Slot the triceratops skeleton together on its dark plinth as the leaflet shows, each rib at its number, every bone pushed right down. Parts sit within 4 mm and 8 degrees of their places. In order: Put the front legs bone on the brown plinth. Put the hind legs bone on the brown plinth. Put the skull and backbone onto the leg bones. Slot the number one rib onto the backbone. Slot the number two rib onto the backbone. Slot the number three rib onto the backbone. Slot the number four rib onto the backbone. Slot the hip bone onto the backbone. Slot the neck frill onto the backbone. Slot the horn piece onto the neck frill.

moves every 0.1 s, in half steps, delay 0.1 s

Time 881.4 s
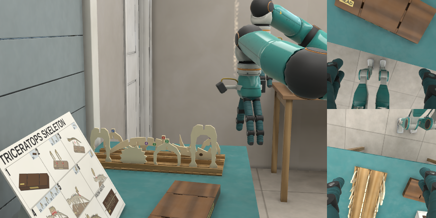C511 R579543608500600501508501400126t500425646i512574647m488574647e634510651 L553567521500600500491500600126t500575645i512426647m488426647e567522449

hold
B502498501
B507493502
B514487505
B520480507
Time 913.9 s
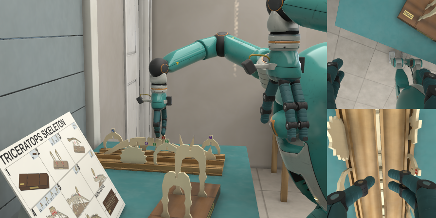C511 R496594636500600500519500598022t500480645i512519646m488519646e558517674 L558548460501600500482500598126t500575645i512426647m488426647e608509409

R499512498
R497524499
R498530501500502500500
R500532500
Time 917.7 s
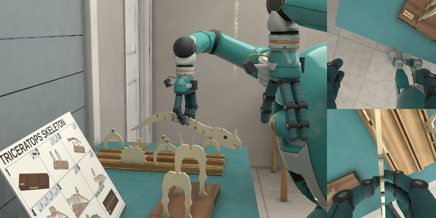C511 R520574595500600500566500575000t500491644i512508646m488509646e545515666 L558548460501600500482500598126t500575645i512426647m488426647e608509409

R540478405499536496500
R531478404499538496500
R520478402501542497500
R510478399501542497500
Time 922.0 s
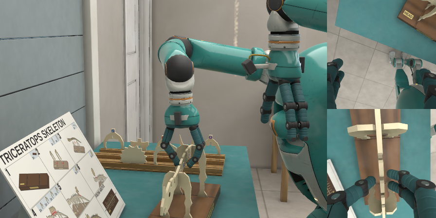C511 R512584519505600498596495472021t500480645i512519646m488519646e511519595 L558548460501600500482500598126t500575645i512426647m488426647e608509409

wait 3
R500498500
R500488500
R500468500
R499450503e507466502
R498438507
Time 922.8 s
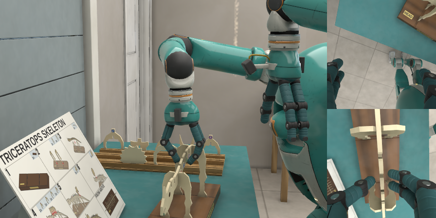C511 R512579519505600498596495472021t500480645i512519646m488519646e512515595 L558548460501600500482500598126t500575645i512426647m488426647e608509409

R496444527499502498500
R492460563501506497500
R492482589502506499500
R492502600500508500500
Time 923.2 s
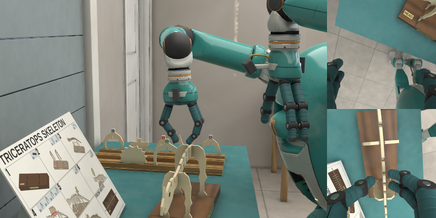C511 R511569529505600498595494469021t500480645i512519646m488519646e513510607 L558548460501600501482500598126t500575645i512426647m488426647e608509409

R491514602502508499500
R491518602502508499500
R491518602502508499500
R491518602501508497500
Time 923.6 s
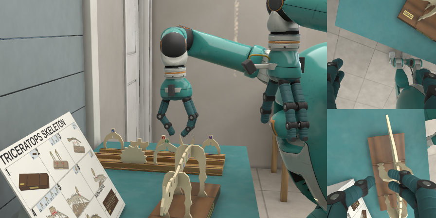C511 R509572551505600498593494464021t500480645i512519646m488519646e517512629 L558548460501600501482500598126t500575645i512426647m488426647e608509409

R491518602501506497500
R490516601502506499500e546504585
R488516601502508499500e553498580
R491518602502508499500
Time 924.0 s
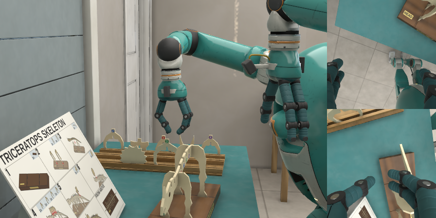C511 R507576574506600498591494459021t500480645i512519646m488519646e528513649 L558548460500600501482500598126t500575645i512426647m488426647e608509409

R491518602502508499500
R489516603502508499500
R489516603502508499500
R490518601503508501500
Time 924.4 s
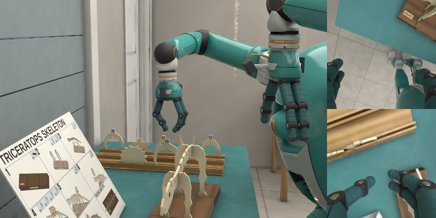C511 R505579597507600498588493453021t500480645i512519646m488519646e541515663 L558548460501600501482500598126t500575645i512426647m488426647e608509409

R490518601503508501500
R489516603502508499500
R491516602500508500500
R491518602500508500500
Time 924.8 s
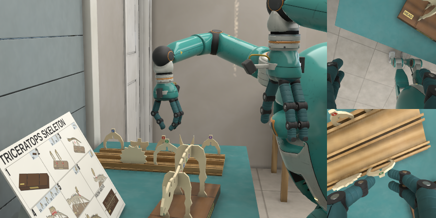C511 R503583619507600498585494448021t500480645i512519646m488519646e555515672 L558548460501600501482500598126t500575645i512426647m488426647e608509409

R491518602503508501500
R489516603503508501500
R489520599502506499500
R491528592502506499500
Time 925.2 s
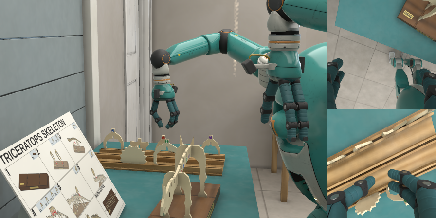C511 R501587642507600498582494443021t500480645i512519646m488519646e563514675 L558548460501600500482500598126t500575645i512426647m488426647e608509409

R494536567
R498540533501502502500
R499532509501502502500
R500516500
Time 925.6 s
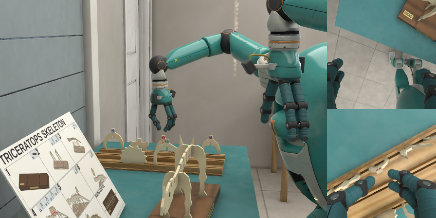C511 R500595654507600498580494441021t500480645i512519646m488519646e564515676 L558548460501600500482500598126t500575645i512426647m488426647e608509409

hold
hold
hold
R500500500
R500506500
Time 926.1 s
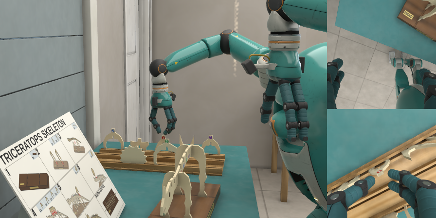C511 R500596654506600499580494440021t500480645i512519646m488519646e564515676 L558548460501600500482500598126t500575645i512426647m488426647e608509409

R500516500
R500522500
R498522501
R500518500
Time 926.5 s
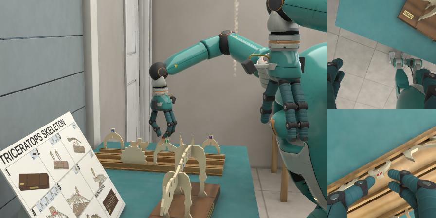C511 R499600654506600499580494440021t500480645i512519646m488519646e563516675 L558548460501600500482500598126t500575645i512426647m488426647e608509409

hold
hold
hold
Rt500507501i500491500
hold
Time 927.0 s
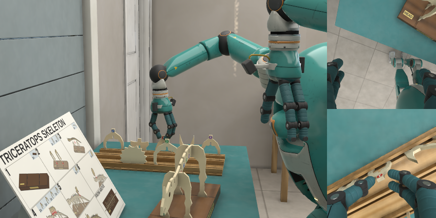C511 R500601654506600499580494440020t500481645i512518646m488519646e562516675 L558548460501600500482500598126t500575645i512426647m488426647e608509409

Ri500491500
Rt500503500i500492499
Rt500503499i500489498
Rt500505498i500488497
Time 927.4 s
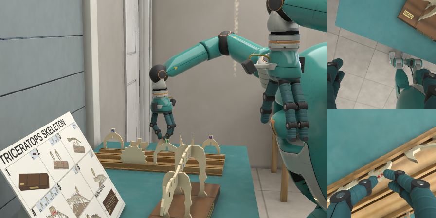C511 R500601654506600499580494440012t500486646i512510647m488519646e562516675 L558548460501600500482500598126t500575645i512426647m488426647e608509409

Rt500507497i500487495
Rt500509496i500485493
Rt500511495i500484492
Rt500512494
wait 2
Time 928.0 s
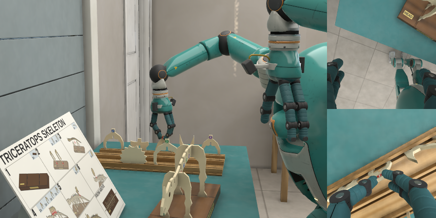C511 R500601654506600499580494440011t500486646i512509647m488519646e562516675 L558548460501600500482500598126t500575645i512426647m488426647e608509409

R498480501
R497456499
R499436496501498502500
R501424491500494500500
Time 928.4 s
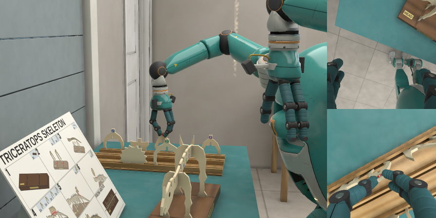C511 R499595654506600499580494440010t500486645i512509647m488519646e565514676 L558548460501600500482500598126t500575645i512426647m488426647e608509409

R501414476500484500500
R503414454498474501500
R507430429498460501500
R506450412498448501500
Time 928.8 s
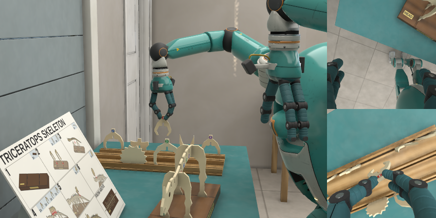C511 R500577646505600499588495453010t500486645i512509647m488519646e565512675 L558548460501600500482500598126t500575645i512426647m488426647e608509409

R506466401499440503500
R509476396497438503500e459500482
R509482396496438501500e452494476
R509480396498438501500
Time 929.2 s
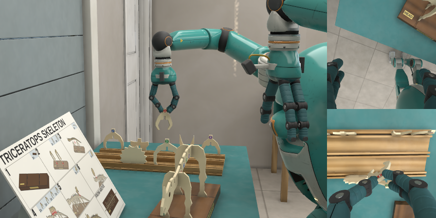C511 R502570624503600500600497497010t500486645i512509647m488519646e556512671 L558548460501600500482500598126t500575645i512426647m488426647e608509409

R509480396499438503500
R509482396497438503500
R509482398498438501500
R509480398499438503500
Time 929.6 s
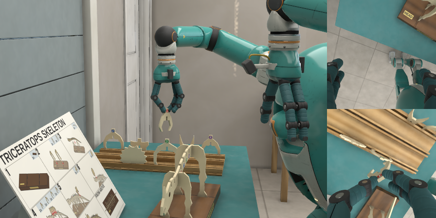C511 R503565602501600501590499543010t500486645i512509647m488519646e541511662 L558548460501600500482500598126t500575645i512426647m488426647e608509409

R509480396499438503500
R509480396499438503500e437488426
R507480396499438503500
R507480396501440502500
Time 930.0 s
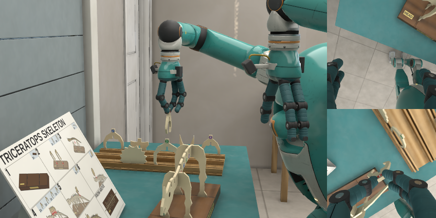C511 R505561579499600501560500580010t500486645i512509647m488519646e527509646 L558548460501600500482500598126t500575645i512426647m488426647e608509409

R509482396501438502500
R509482396501438502500
R509480396501438502500e465490404
R509480396501438502500e474484401
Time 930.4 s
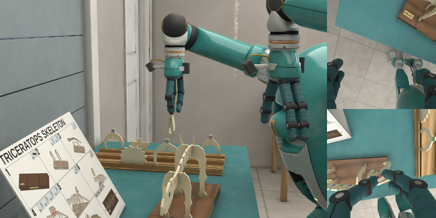C511 R507557555497600502517499599010t500486645i512509647m488519646e517508625 L558548460501600500482500598126t500575645i512426647m488426647e608509409

R508480398501438502500
R507482396501438504500
R509482396501438504500
R509486398503440501500
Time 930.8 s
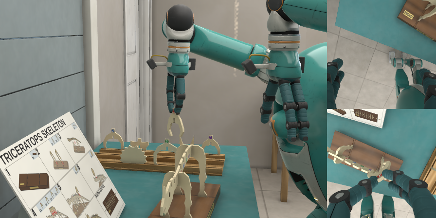C511 R509552532495600502469496595010t500486645i512509647m488519646e514506602 L558548460501600500482500598126t500575645i512426647m488426647e608509409

R508506400503442503500
R507534409501446504500
R506562438501460502500
R502580467500478500500
